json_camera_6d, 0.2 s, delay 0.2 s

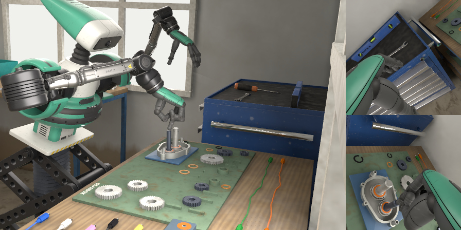R -6 38 1209, -3 97 23, 97 -3 26, 0, tips 21 44 80, 18 44 123, 6 44 74, -10 40 66, -22 39 60. L 40 -214 1602, -5 97 23, -92 -13 37, 96, tips 15 12 123, 21 -106 124, 4 -106 125, -13 -107 122, -28 -104 102. Base. Camera 422, 5 -97 -23
{"right": {"position": [-0.006, 0.038, 1.209], "rotation": [-0.256, -0.233, 0.938, 0.966, -0.028, 0.256], "gripper": 0.000, "thumb": [0.021, 0.044, 0.080], "index": [0.018, 0.044, 0.123], "middle": [0.006, 0.044, 0.074], "ring": [-0.010, 0.040, 0.066], "little": [-0.022, 0.039, 0.060]}, "left": {"position": [0.040, -0.214, 1.602], "rotation": [-0.390, 0.192, -0.900, -0.920, -0.130, 0.371], "gripper": 0.096, "thumb": [0.015, 0.012, 0.123], "index": [0.021, -0.106, 0.124], "middle": [0.004, -0.106, 0.125], "ring": [-0.013, -0.107, 0.122], "little": [-0.028, -0.104, 0.102]}, "base": [0.000, 0.000, 0.000]}

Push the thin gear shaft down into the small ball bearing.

{"right": {"position": [-0.006, 0.056, 1.212], "rotation": [-0.255, -0.233, 0.938, 0.966, -0.016, 0.259], "gripper": 0.000, "thumb": [0.021, 0.045, 0.081], "index": [0.016, 0.051, 0.125], "middle": [0.006, 0.044, 0.075], "ring": [-0.010, 0.040, 0.066], "little": [-0.022, 0.039, 0.059]}, "left": {"position": [0.042, -0.214, 1.601], "rotation": [-0.390, 0.193, -0.900, -0.919, -0.132, 0.370], "gripper": 0.096, "thumb": [0.015, 0.012, 0.123], "index": [0.021, -0.106, 0.124], "middle": [0.004, -0.106, 0.125], "ring": [-0.013, -0.107, 0.122], "little": [-0.028, -0.104, 0.102]}, "base": [0.000, 0.000, 0.000]}
